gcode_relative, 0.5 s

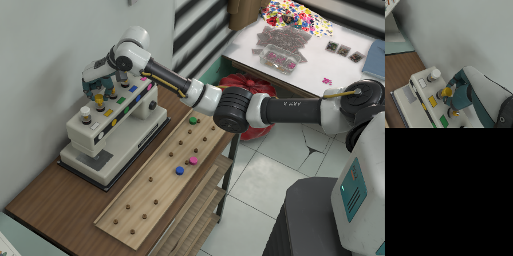R 644 -439 264, 0 1 -100, 100 -4 0, 9, tips 11 29 124, 15 61 125, 7 44 64, -10 41 57, -22 40 52. Base. Camera 439 494 1207, -5 -66 -75, -100 0 7

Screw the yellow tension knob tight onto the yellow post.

G91 G1 X0.4 Y-0.1 Z0.8 A-0.2 B-0.1 C-17.3 S0.0
M100 (thumb) 1.9 -0.3 -0.4
M100 (middle) 0.1 1.0 -0.5
M100 (ring) -0.9 1.0 -1.2
M100 (little) -0.4 1.1 -1.0
